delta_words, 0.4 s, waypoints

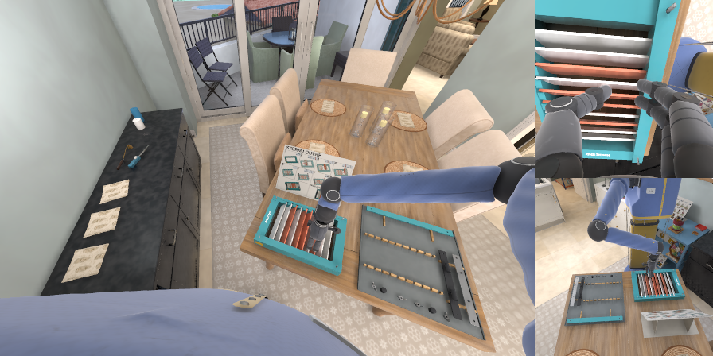R 218 856 345, 1 100 -1, -36 0 -93, 40, tips 0 -32 176, 15 31 178, -15 30 178. Base. Camera 975, 0 76 65, 100 0 0

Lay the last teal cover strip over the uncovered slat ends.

R right 157 down 6 away 45 tipaway 0 close 1t500500500i500500500m500500500 B500500500
